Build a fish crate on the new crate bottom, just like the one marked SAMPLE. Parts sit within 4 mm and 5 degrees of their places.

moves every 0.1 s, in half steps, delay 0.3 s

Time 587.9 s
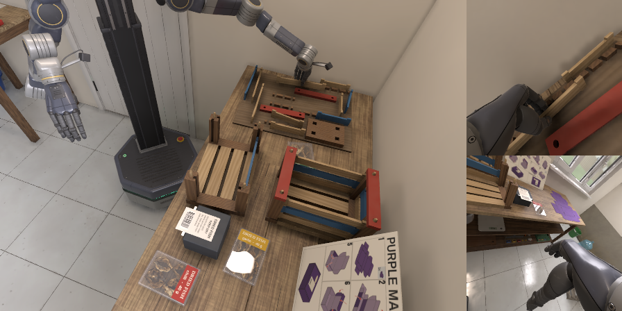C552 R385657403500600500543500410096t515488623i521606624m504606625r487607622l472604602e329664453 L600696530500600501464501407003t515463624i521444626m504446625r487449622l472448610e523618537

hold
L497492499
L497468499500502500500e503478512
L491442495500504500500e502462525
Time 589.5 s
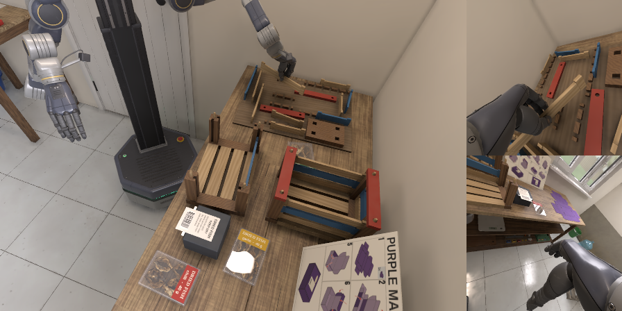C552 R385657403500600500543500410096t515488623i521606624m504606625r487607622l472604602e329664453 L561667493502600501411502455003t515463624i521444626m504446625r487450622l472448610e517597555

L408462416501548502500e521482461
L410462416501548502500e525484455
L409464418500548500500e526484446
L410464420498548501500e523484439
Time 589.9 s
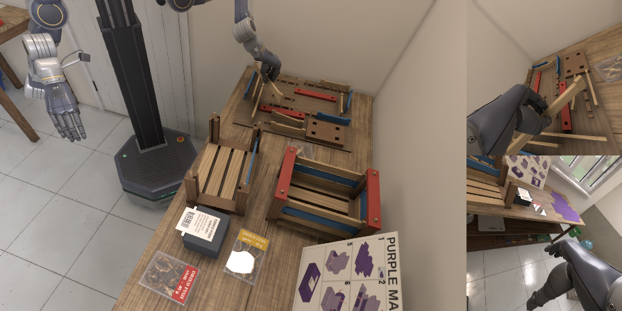C552 R385657403500600500543500410096t515488623i521606624m504606625r487607622l472604602e329664453 L541659475503600501401503490003t515463624i521444626m504446625r487450622l472448610e521593549

L409464418498548501500e524486430
L411462417500548500500e522484422
L411462417500548500500t499484494e518482417
L409464418498550501500e511488416
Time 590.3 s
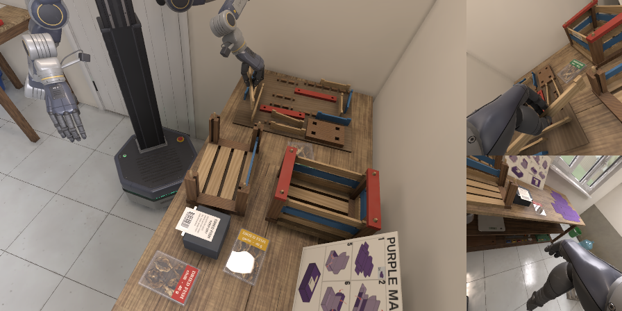C552 R384658403500600500543500410096t515488623i521606624m504606625r487607622l472604602e329664453 L521651457503600500404503527003t515463624i521444626m504446625r487450622l472448610e526589535

L409462418498548501500e505486412
L410464420498548501500e498486408
L412478421500548500500e498494415
L420496429498542501500e490504418
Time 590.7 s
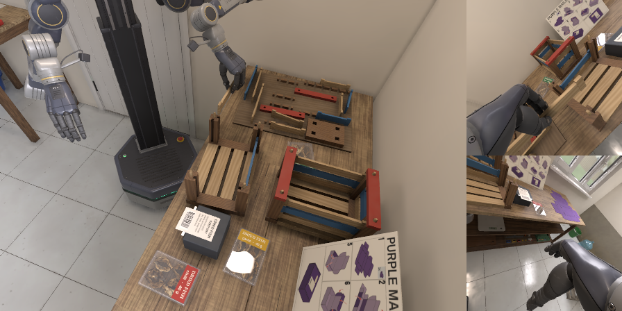C552 R384658402500600500543500410096t515488623i521606624m504606625r487607622l472604602e329664453 L501643438503600499420503560003t515463624i521444626m504446625r487450622l472448610e529586515

L447524454498528501500
L477542481498514501500
L494532496
L499510503
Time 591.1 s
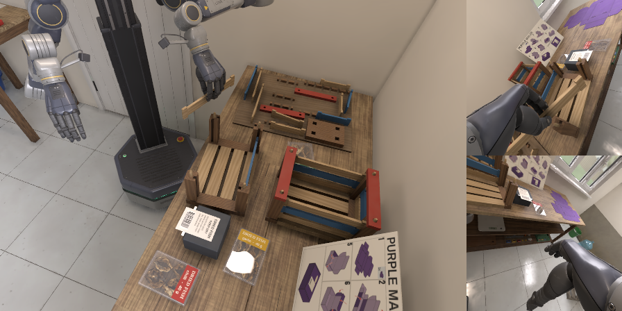C552 R384658402500600500543500410096t515488623i521606624m504606625r487607622l472604602e329664453 L485642423503600498441503581003t515463624i521444626m504446625r487450622l472448610e527586498

hold
hold
hold
hold
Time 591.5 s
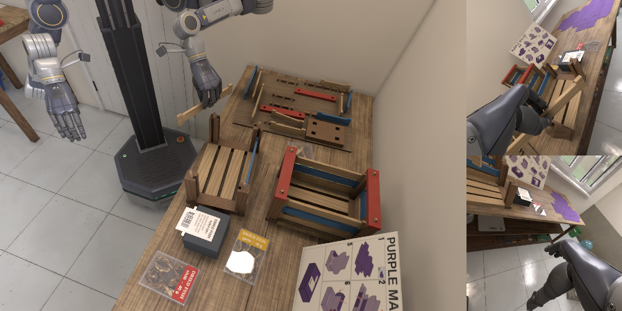C552 R384657403500600500543500410096t515488623i521606624m504606625r487607622l472604602e329664453 L484647423502600497443503582003t515463624i521444626m504446625r487450622l472448610e528589497

L501500502
Lt498484494m501502499r501504498
L501500502
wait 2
L499498503
B501498502
B504491508
B509482517
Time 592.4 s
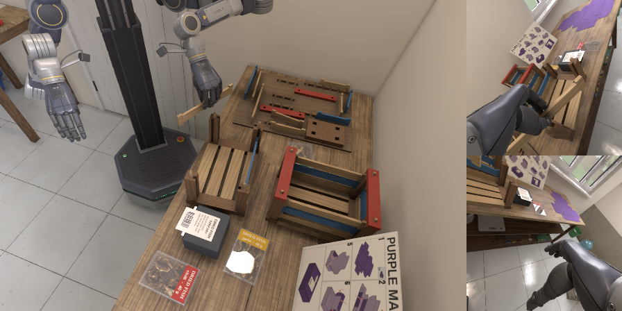C552 R384658402500600500543500410096t515488623i521606624m504606625r487607622l472604602e329664453 L484647423502600497443503582003t515463624i521444626m505446625r487450622l472448610e528589498

B515473525
B520465533
B523457540
B526452546
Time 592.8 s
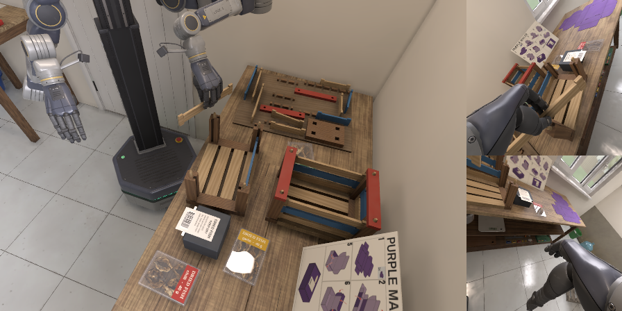C552 R385657398500600500546500411096t515488623i521606624m504606625r487607622l472604602e327664443 L484647422502600497440504580003t515463624i521444626m505446625r487450622l472448610e523589497

B530448550
B532445553
B533442555
B533442555
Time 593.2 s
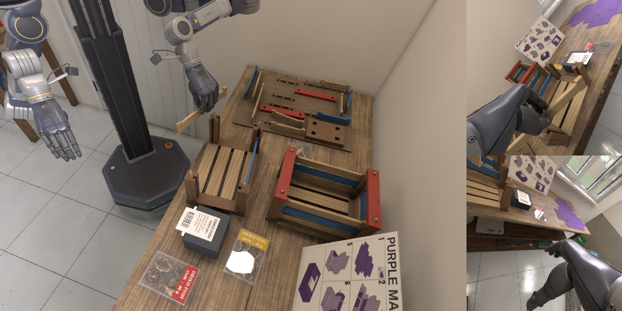C552 R387658378500600500557500418096t515488623i521606624m504606625r487607622l472604602e323664414 L482647414502600498430503572003t515463624i521444626m505446625r487450622l472448610e511589495

Lm500501500 B532444554
B530447551
B528451547
B524456541
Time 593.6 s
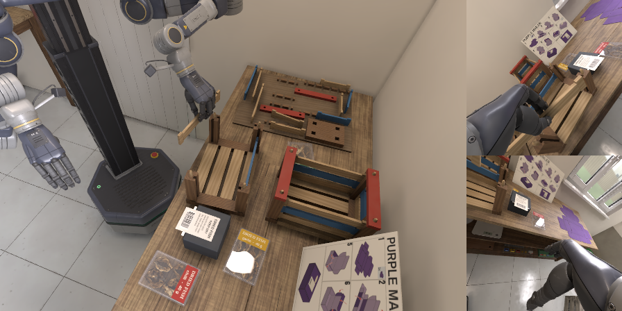C552 R393658353500600500570500429096t515488623i521606624m504606625r487607622l472604602e324664379 L481647405503600498419503559003t515463624i521444626m505446625r487450622l472448610e496589489

B520463535
B516471528
B511480520
B506489511
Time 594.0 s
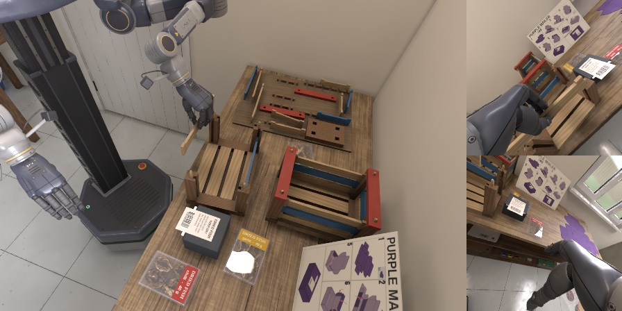C552 R401658334500600500579500439096t515488623i521606624m504606625r487607622l472604602e329664352 L481647397503600499412503547003t515463624i521444626m505446625r487450622l472448610e485589483

hold
hold
hold
hold
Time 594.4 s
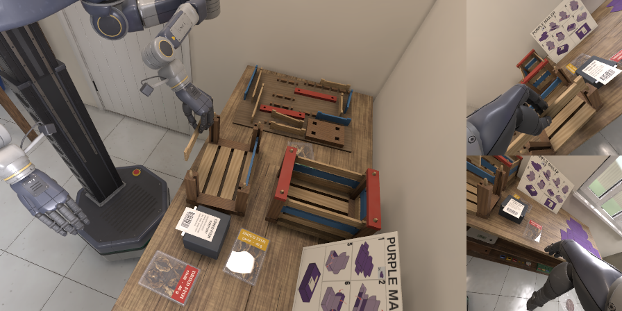C552 R405658327500600500582500443096t515488623i521606624m504606625r487607622l472604602e332664343 L482647394503600499410503543003t515463624i521444626m505446625r487450622l472448610e482589482

hold
hold
hold
hold
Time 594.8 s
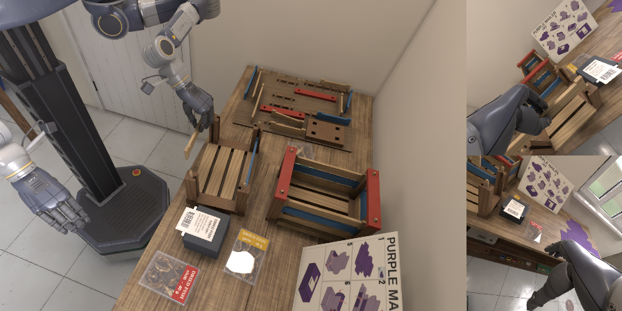C552 R405657328500600500582500443096t515488623i521606624m504606625r487607622l472604602e332664344 L482647395503600499410503543003t515463624i521444626m505446625r487450622l472448610e482589481

L504500499
L508504493
L504518494
L499528498
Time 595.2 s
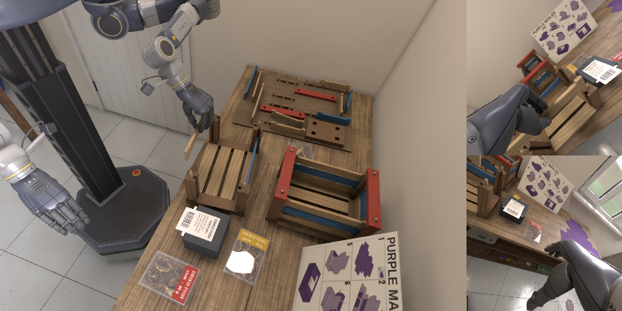C552 R405657328500600500582500443096t515488623i521606624m504606625r487607622l472604602e332664344 L482647395503600499410503543003t515463624i521444626m505446625r487450622l472448610e482589481

L498520501
hold
hold
hold
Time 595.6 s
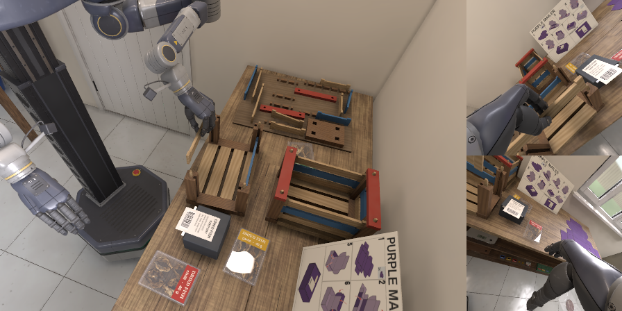C552 R405658328500600500582500443096t515488623i521606624m504606625r487607622l472604602e332664344 L483651394503600499410503543003t515463624i521444626m505446625r487450622l472448610e483592480

hold
L499516503
L501532504497498499500
L503536503t499485495m500502499r501505497e501518502
L501534502498498501500e501514497
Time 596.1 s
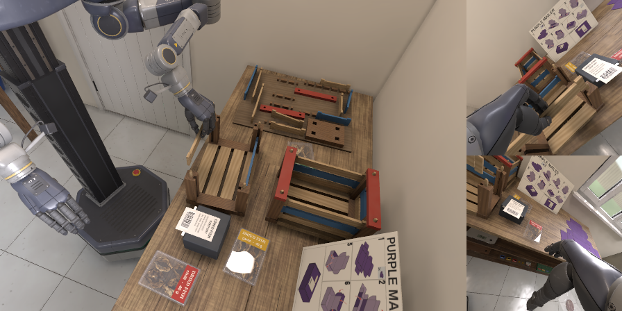C552 R405658328500600500582500443096t515488623i521606624m504606625r487607622l472604602e332664344 L483652394503600499410504543003t515463624i521444626m505446625r487450622l472448610e483593480

L498522501500498500500
L498512501r501503498
L499508503
L499508503
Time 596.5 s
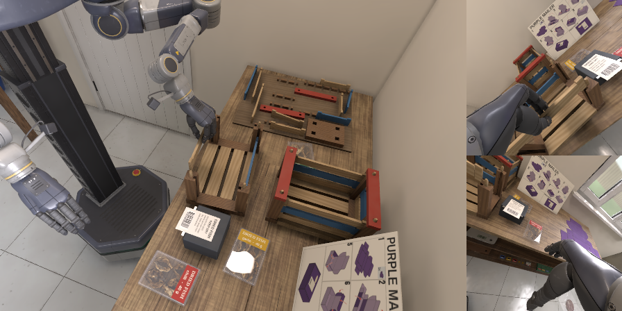C552 R405658328500600500582500443096t515488623i521606624m504606625r487607622l472604602e332664344 L484660394503600497409504541004t515464624i521444626m505446625r487451621l472448610e483597480

L498510501
L498510501
hold
L498500501
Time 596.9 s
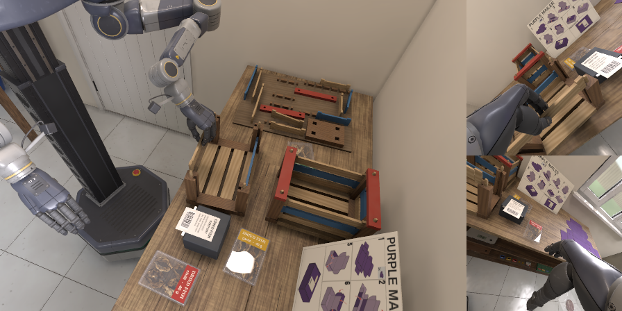C552 R405658328500600500582500443096t515488623i521606624m504606625r487607622l472604602e332664344 L484662394503600498409504541004t515464624i521444626m505446625r488450621l472448610e483598480

Lt499484494m500501500r500502499
hold
hold
hold
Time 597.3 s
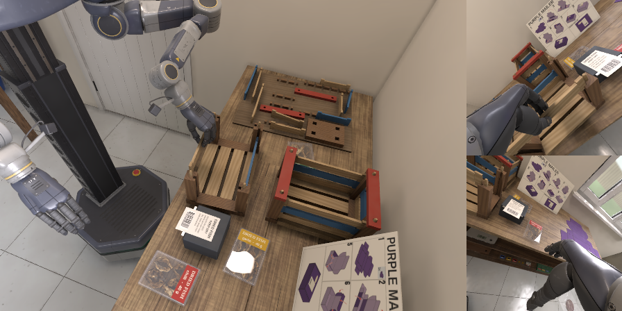C552 R405658328500600500582500443096t515488623i521606624m504606625r487607622l472604602e332664344 L484663394503600498409504541004t515464624i521444626m505446625r488450621l472448610e483599480

L498526501
L500554500
L498572501499500503500e498540494
L499578503500500504500e496538491
